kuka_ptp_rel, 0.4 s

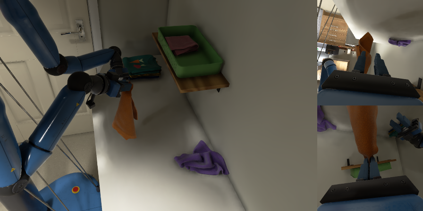R joints -43 -14 135 -9 -65 9, 415 50 1161, 71 46 -53, -55 84 0, 7. L joints 32 7 76 58 -113 -111, 421 221 978, 3 -90 -44, 100 3 0, 28. Torso joints 842. Base. Camera 304 -658 1759, 24 68 -70, 96 -27 7

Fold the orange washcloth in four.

R: GRIP(6.5)
